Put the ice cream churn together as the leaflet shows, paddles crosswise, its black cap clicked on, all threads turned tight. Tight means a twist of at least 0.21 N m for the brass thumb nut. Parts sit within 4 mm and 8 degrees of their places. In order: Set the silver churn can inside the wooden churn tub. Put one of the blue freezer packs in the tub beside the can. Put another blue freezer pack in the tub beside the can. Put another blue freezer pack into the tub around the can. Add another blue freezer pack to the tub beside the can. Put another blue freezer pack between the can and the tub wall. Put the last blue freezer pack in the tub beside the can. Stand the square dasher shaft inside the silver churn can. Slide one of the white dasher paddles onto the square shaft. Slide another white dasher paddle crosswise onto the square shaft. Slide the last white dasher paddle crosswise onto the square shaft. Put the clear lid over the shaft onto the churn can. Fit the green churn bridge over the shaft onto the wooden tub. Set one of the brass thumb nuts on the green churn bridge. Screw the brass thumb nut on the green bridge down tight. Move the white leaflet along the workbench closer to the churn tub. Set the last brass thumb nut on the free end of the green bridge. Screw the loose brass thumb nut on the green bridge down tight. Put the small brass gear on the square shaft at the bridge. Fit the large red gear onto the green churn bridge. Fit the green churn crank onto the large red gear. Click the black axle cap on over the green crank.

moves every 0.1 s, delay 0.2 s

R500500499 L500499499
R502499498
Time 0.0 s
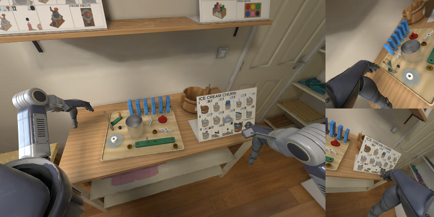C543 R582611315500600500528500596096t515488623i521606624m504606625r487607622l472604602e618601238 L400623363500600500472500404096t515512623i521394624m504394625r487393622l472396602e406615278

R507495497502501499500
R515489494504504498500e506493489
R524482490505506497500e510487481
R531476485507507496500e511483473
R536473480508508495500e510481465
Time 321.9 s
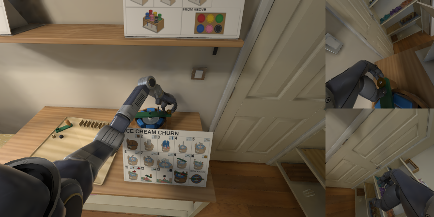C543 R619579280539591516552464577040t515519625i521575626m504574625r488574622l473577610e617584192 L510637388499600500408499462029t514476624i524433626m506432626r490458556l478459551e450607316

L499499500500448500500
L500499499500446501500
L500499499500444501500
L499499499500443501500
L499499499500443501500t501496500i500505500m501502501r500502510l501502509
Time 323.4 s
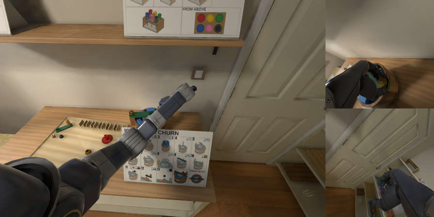C543 R619579280539591516552464577040t515519625i521575626m504574625r488574622l473577610e617584192 L510637389500600500557500418022t515473624i524435625m506436625r490460565l479461558e471607314

L500500498500557499500t500491498i499509498
L500500498499555499500t500490497m500506498r500500497l500500498
L500500498499553499500i499510497l500500498
L500500497499552499500t501490497r500499497l500500498
L500500497499552499500l500499498
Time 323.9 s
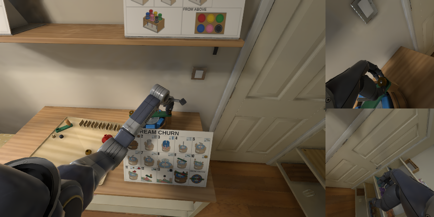C543 R619579280539591516552464577040t515519625i521575626m504574625r488574622l473577610e617584192 L510637389499600500457499410021t514471624i524434626m506436625r490460561l479460555e452614309

L500500497499550499500t502489498r500499498l500499498
L500500496499546499500
L500499496499541500500
L499499496499526500500t503488497i498508498r500499499l500499499
L499499496
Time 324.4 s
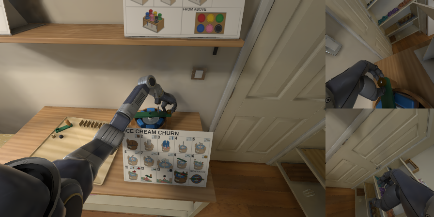C543 R619579280539591516552464577040t515519625i521575626m504574625r488574622l473577610e617584192 L510637389499600501402500482021t513472624i524436626m506437625r490459557l478459552e451602319

hold
Lm500504498r500498499
L499499496498500500500t503491498i499506498m500503499r500499500
Lt501497499i500502499m500501499
L499500496499497500500t500501500i500499500m500499500r500501500
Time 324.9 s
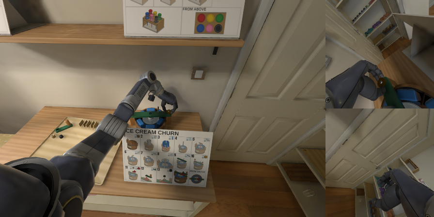C543 R619579280539591516552464577040t515519625i521575626m504574625r488574622l473577610e617584192 L510637389500600502400500505021t513472624i523436626m506437625r490458556l478458551e454596323

L499500497499482500500t500502500i500498500m500498500r500501500
L499500497499466500500t501503500i500497500m500497500
L498500497499457500500t501504500i500496500m500496500e484530479
L499499499500452500500t502503500i500495500m500495500r500500503l500502504
L499499500500450500500t502501500m501496500r500501504l500501503
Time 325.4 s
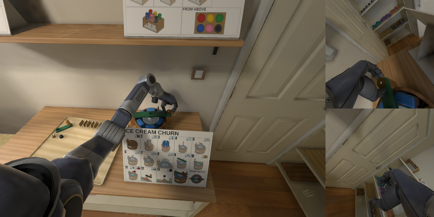C543 R619579280539591516552464577040t515519625i521575626m504574625r488574622l473577610e617584192 L510637388499600500402500479027t512475624i523434626m506433625r490458556l478458551e451603319

L500499499500449500500m501498500r500501507l501502506
L500499499500448500500m501500500l501500503
L500500499500446501500m500501500r500501504l500500503
L499500500500444501500r500500502l500500502
L499499500500443501500r500500502
